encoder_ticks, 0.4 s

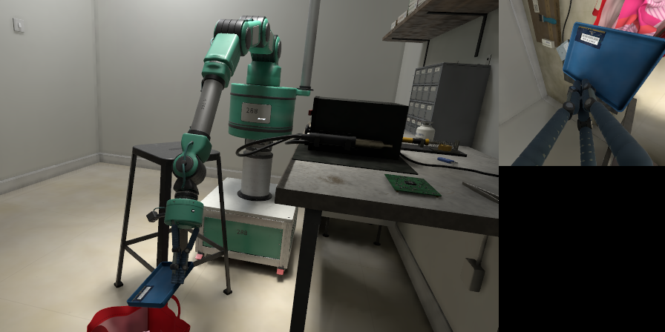R joints 2 82 11 53 -91 -10 -45, 1062 9 440, 56 14 -82, -53 -69 -49, 4. Torso joints 51. Camera 1762 312 938, -95 -19 -24, -22 97 8
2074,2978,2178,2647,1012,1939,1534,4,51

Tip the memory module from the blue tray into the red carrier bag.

2077,3012,2105,2682,956,1929,1629,0,52
